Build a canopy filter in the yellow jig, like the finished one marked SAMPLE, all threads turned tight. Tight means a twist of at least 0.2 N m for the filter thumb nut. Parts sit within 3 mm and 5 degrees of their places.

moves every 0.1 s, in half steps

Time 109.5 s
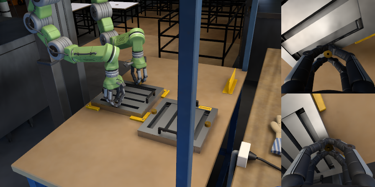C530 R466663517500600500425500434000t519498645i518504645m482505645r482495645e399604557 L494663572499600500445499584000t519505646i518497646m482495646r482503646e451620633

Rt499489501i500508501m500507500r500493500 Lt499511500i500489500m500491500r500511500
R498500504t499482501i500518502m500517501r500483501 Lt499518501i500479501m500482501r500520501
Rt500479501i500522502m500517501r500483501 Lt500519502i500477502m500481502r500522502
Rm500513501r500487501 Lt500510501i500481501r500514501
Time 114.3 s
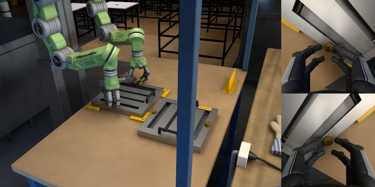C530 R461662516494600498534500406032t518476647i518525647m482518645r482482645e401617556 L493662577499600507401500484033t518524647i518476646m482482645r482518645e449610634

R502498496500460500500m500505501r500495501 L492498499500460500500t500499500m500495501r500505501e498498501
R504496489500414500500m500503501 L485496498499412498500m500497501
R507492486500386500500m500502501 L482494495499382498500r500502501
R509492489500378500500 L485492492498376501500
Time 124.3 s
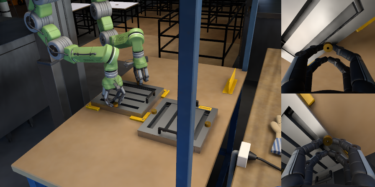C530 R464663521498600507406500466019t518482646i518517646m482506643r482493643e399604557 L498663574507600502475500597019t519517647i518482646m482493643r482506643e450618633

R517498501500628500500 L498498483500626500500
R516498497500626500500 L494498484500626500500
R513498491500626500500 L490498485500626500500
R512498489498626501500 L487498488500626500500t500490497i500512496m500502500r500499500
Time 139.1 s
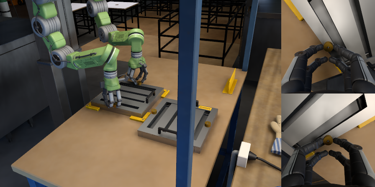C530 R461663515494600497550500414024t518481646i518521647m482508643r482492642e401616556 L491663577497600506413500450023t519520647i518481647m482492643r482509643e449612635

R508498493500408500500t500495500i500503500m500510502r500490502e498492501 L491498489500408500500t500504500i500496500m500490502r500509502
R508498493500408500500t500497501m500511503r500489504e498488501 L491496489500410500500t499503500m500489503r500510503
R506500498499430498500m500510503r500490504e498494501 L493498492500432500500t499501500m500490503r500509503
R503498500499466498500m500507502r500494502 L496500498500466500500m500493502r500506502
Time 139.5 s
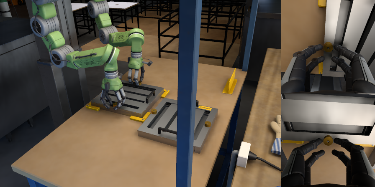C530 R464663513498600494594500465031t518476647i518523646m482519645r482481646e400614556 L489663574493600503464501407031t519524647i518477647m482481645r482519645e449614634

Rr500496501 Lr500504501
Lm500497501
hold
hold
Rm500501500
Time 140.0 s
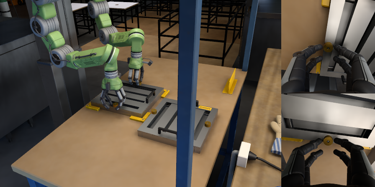C530 R464663513498600493595500469031t518477647i518523646m482523646r482477647e400614557 L489663574493600503468500405030t518523646i518477647m482477647r482523646e449614634

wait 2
L497500503
R500498500t500503500i500498500m500498500r500503500 L495500504t500498500i500503500m500503500r500498500
Rt500506500i500496500m500496500r500505500 Lt500495500i500505500m500505500r500496500
Ri500496500 Li500505500
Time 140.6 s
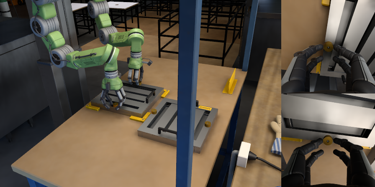C530 R464663513498600493595500469025t518480647i518521646m482521646r482480647e400614556 L489663574493600503468500405024t518520646i518480647m482480647r482521646e449614635

Rt500506500i500496500m500496500r500505500 Lt500495500i500505500m500505500r500496500
Rt500500499i500496500m500496500r500505500 Lt500501500i500505500m500505500r500496500
Ri500496500m500496500r500505500 Lt500501500i500501500m500505500r500496501
Rt500500499i500501500m500496500r500505500 Lm500505500r500496501
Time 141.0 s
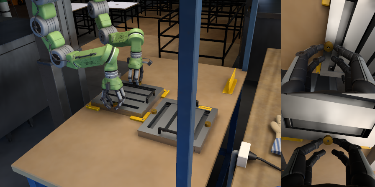C530 R464663513498600493595500469022t518480646i518519647m482517646r482485647e400614556 L489663574494600503468500405023t518520647i518482647m482485647r482516647e449614634

Ri500501500m500496500r500505500 Lm500505500r500495500
Rt500499500m500496500r500505500 Lm500505500r500494500
Rm500496500r500505500 Lm500505500r500494500
Rm500496500r500505500 Lm500505500r500495500
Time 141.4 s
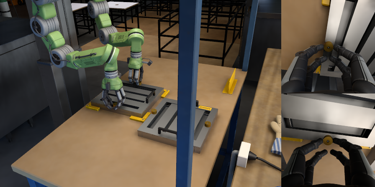C530 R464663513498600493595500469024t518480646i518520647m482512646r482491647e400614556 L489663574493600503468500405023t518520647i518481647m482491647r482510647e449614635

Rm500496500r500505500 Lm500505500r500494500
Rm500496500r500504500 Lt500498499i500503499m500502499r500498499
Rm500496500 Lt500488496i500518493m500514492r500485492
Rm500495500 Lt500478490i500531484m500527482r500472482
Ri500499500m500497500 Lt500473486i500539477m500535475r500465475
Rt500511497i500484495m500486493r500516492 Lm500533476
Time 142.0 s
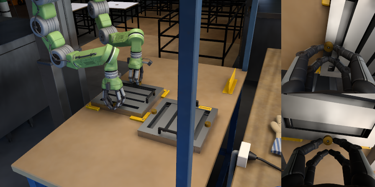C530 R464663513498600493595500469024t518479646i518520647m482508647r482494647e400614556 L489663574493600503468500405018t518517646i518484646m482496645r482505645e449614635

Rt500502500i500497500m500497499r500502499 Lt500474487m500533477
Rt500501500i500497499m500496499r500504498
Rt500511496i500482493m500481491r500519490
Rt500522490i500468483m500468480r500532479
Rt500527486i500462477m500462472r500538471
R497500503500504500500m500463473r500537472 L498498501499504498500
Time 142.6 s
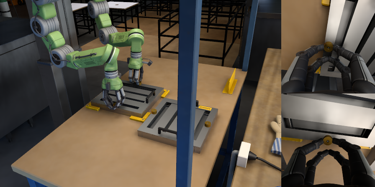C530 R464663513498600493595500469018t518483646i518517646m482506646r482496646e400614556 L489663574493600503468501405017t518517646i518484646m482496645r482505645e449614635

R495498504500528500500i500462478m500463473r500538472 L501498504499526498500
R491498505500552500500 L502498509500552500500
R490498506500566500500 L505498509500566500500
R491498508500570500500 L505498509500568500500
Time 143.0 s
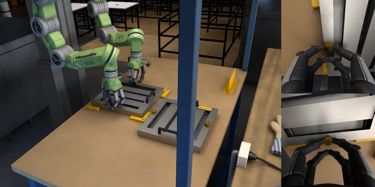C530 R463663513497600494585500447018t517483645i518517646m482506646r482496646e400615556 L489664575494600504446500416017t519517645i518484646m482496645r482505645e449613635

R491498508500570500500 L507498508500570500500
R492498509500570500500 L507498508500570500500
R495498512500568500500 L505498506500570500500
R499498514500564500500 L507498505500566500500
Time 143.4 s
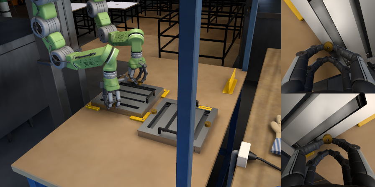C530 R461663514494600496545500410017t517483645i518516646m482506646r482496646e400616556 L491663577497600507410501456018t520517645i518483646m482496645r482505645e449612635

R502498511502542499500 L504498502500544500500
hold
hold
R504496505500500500500i499464479 Li501539477
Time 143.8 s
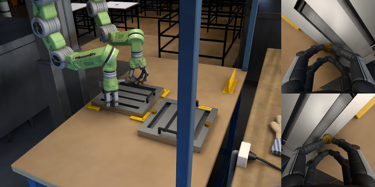C530 R460663515493600498527500404015t517484645i518515646m482506646r482496646e400616556 L492663576499600508404501474017t520516645i518483646m482496645r482505645e449611634

hold
Ri499464479
Rt501519491i499472486m500470482r500530481 Lt499482492i501531484m500526484r500473484
Rt500507497i500490496m500489495r500511495 Lt500494498i500511496m500510496r500490496
Rt500499500i500501500m500501500r500499500 Lt500501500i500499500m500499500r500501500
Rt500499500 L495500507498500501500t500501500i500499500
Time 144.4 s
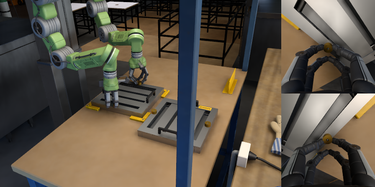C530 R460663515493600498526500403018t517482645i518516646m482507647r482495647e401616556 L492663576499600507404501474019t520517646i518482647m482495645r482506646e449611635

Rt500499500i500501500m500501500r500499500 Lt500502499i500499499m500499499r500501499
Rt500498500i500501500m500501500r500499500 Li500499499m500498499r500501499
Rt501494500i500504500m500506500r500494500 Lt499506500i500496500m500493500r500507500
Rt501489501i500509500m500515500r500485500 Lt499509501i500492500m500484501r500516501
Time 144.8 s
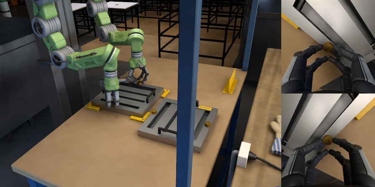C530 R461663516493600498527500404023t517480646i518519646m482509647r482493647e401616556 L492663577499600507404500474024t520519645i518480646m482492645r482508645e449611635

Rt501492501i500509500m500515500r500483500 Li500494500m500484501
Rt501497501i500504500m500512500r500486500 L498498501t499503501i500498500m500488501r500511501
R498498501t501502500i500499500 L498496501t499499501m500494501
R498488501t500503500 L498486501
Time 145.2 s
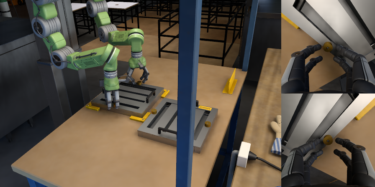C530 R461663516493600498527500404039t518472647i518527647m482524647r482476647e401616556 L492663577498600507404500474037t518527647i518474646m482476646r482524646e449611635

R497474500t500499500i500502500m500505500r500495500 L500472503t500502500i500497500m500495500r500505500
R497456497499498498500t500492500i500509500m500510500r500490500e503496497 L501456504499494498500t500509500i500491500m500490500r500511500e498476501
R493446492497494497500t500489500i500512500m500512500r500488500e505500496 L502450511496488495500t500512500i500488500m500487500r500513500e495470510
R486450478491486492500t500491500i500510500e505502496 L507454523493472492500e487476522
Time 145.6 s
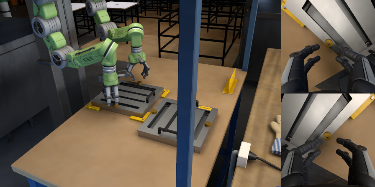C530 R461655515495600497529499404050t518467647i518532647m482533647r482468647e401615556 L492655578500600506405501470050t518533647i518468647m482468646r482532646e448607636

R478462466487478488500 L513466533489458488500e481492533
R473472460485472486500 L516474539487448485500
R471476459482472486500 L518478545484442485500
R473478457481472487500r500499500 L521480548480438486500
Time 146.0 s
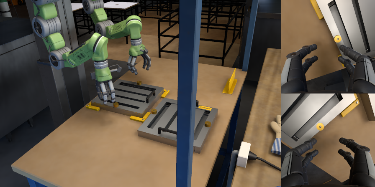C530 R457649508504599489543488410059t518462647i518538647m482537647r482463647e397617558 L495650584507600499418505443059t518538647i518463646m482462646r482537646e443607644

R473480457481472487500 L521482548478436487500
R474480456479472489500 L520482547477438489500
R474482459479474489500 L517482544478442490500
R477484465482478492500 L516482539478450493500
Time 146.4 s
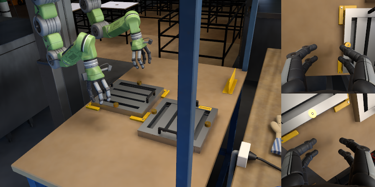C530 R451645497518595476559470425060t518462647i518538647m482537647r482462647e392618562 L501646594520597487455497411060t518538647i518463646m482462646r482537646e435610652

R481484472483482493500 L513484533479456494500
R486488478488486495500 L512488529483464496500
R490492485492490497500 L510490523486470496500
R495496491496496498500 L507492517490478498500
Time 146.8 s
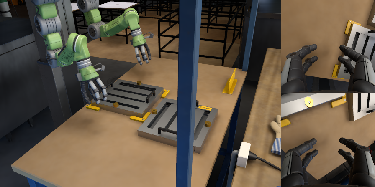C530 R449642492524592470565462435060t518462647i518538647m482537647r482462647e391619565 L504643600527594481481486403060t518538647i518463646m482462646r482537646e429611656

Re491476514 L505494512493486498500
L501498507496492498500
R498498501
Re491474514 L498500501500500500500
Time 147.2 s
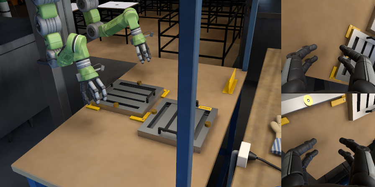C530 R448642491525592470566461435060t518462647i518538647m482537647r482462647e391619565 L504642602529593479488482402060t518538647i518463646m482462646r482537646e428612656

Re491474514
hold
hold
hold
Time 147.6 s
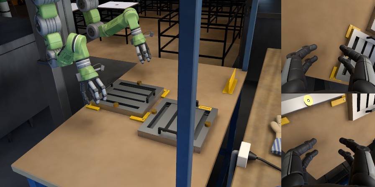C530 R448642491524592470565461435060t518462647i518538647m482537647r482462647e391619565 L504642602529593480487483402060t518538647i518463646m482462646r482537646e428612656

hold
hold
hold
hold
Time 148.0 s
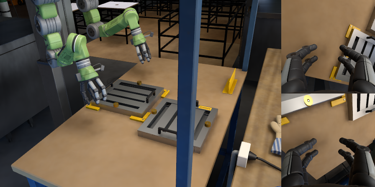C530 R448642491524592470565461435060t518462647i518538647m482537647r482462647e391619565 L504642602529593480487483402060t518538647i518463646m482462646r482537646e428612656

done
